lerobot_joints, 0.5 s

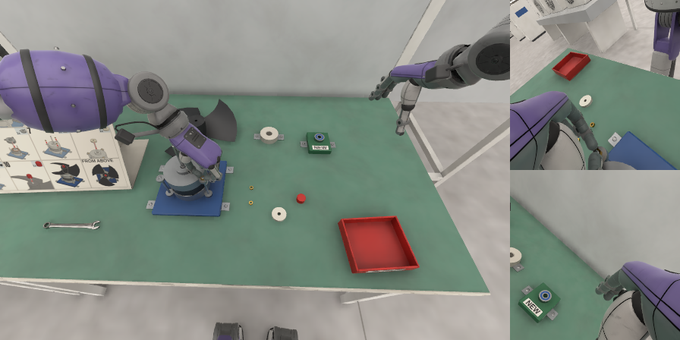R joints 101 66 -88 105 69 -56 33, 527 -265 209, 0 0 -100, 97 23 0, 96, tips 15 -12 123, 21 106 124, 4 106 125, -13 107 122. L joints 103 51 -112 100 120 -54 -72, 391 150 91, -4 7 -100, 27 96 5, 0, tips 18 -35 106, 19 -55 108, 7 -45 63, -10 -42 56. Torso joints 503. Base. Head 4 55. Camera 115 5 537, 57 4 -82, 8 -100 0
{"right_j1.pos": 100.6, "right_j2.pos": 65.6, "right_j3.pos": -87.7, "right_j4.pos": 105.1, "right_j5.pos": 68.5, "right_j6.pos": -55.7, "right_j7.pos": 32.6, "right_grip.pos": 100, "right_thumb_x.pos": 15.0, "right_thumb_y.pos": -12.1, "right_thumb_z.pos": 123.0, "right_index_x.pos": 21.1, "right_index_y.pos": 105.7, "right_index_z.pos": 124.2, "right_middle_x.pos": 3.9, "right_middle_y.pos": 106.4, "right_middle_z.pos": 125.3, "right_ring_x.pos": -12.6, "right_ring_y.pos": 106.8, "right_ring_z.pos": 121.6, "left_j1.pos": 102.9, "left_j2.pos": 51.0, "left_j3.pos": -111.5, "left_j4.pos": 99.8, "left_j5.pos": 120.4, "left_j6.pos": -54.4, "left_j7.pos": -72.2, "left_grip.pos": 0, "left_thumb_x.pos": 17.6, "left_thumb_y.pos": -34.6, "left_thumb_z.pos": 106.1, "left_index_x.pos": 18.6, "left_index_y.pos": -54.9, "left_index_z.pos": 108.2, "left_middle_x.pos": 6.7, "left_middle_y.pos": -44.9, "left_middle_z.pos": 62.8, "left_ring_x.pos": -10.0, "left_ring_y.pos": -42.2, "left_ring_z.pos": 56.5, "t1.pos": 503.3, "forward.pos": 0.0, "left.pos": 0.0, "turn_left.pos": 0.0, "pan.pos": 4.3, "tilt.pos": 55.1}

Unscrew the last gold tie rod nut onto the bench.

{"right_j1.pos": 100.7, "right_j2.pos": 65.6, "right_j3.pos": -87.7, "right_j4.pos": 105.3, "right_j5.pos": 68.5, "right_j6.pos": -55.9, "right_j7.pos": 32.7, "right_grip.pos": 100, "right_thumb_x.pos": 14.9, "right_thumb_y.pos": -12.0, "right_thumb_z.pos": 123.1, "right_index_x.pos": 21.1, "right_index_y.pos": 105.6, "right_index_z.pos": 124.2, "right_middle_x.pos": 3.9, "right_middle_y.pos": 106.3, "right_middle_z.pos": 125.3, "right_ring_x.pos": -12.6, "right_ring_y.pos": 106.7, "right_ring_z.pos": 121.6, "left_j1.pos": 110.8, "left_j2.pos": 60.1, "left_j3.pos": -123.5, "left_j4.pos": 117.6, "left_j5.pos": 82.1, "left_j6.pos": -29.5, "left_j7.pos": -1.1, "left_grip.pos": 0, "left_thumb_x.pos": 17.7, "left_thumb_y.pos": -40.0, "left_thumb_z.pos": 103.0, "left_index_x.pos": 19.8, "left_index_y.pos": -47.8, "left_index_z.pos": 104.1, "left_middle_x.pos": 6.7, "left_middle_y.pos": -45.0, "left_middle_z.pos": 62.4, "left_ring_x.pos": -9.9, "left_ring_y.pos": -42.4, "left_ring_z.pos": 56.3, "t1.pos": 502.8, "forward.pos": 0.0, "left.pos": -0.1, "turn_left.pos": 0.0, "pan.pos": 4.4, "tilt.pos": 55.1}
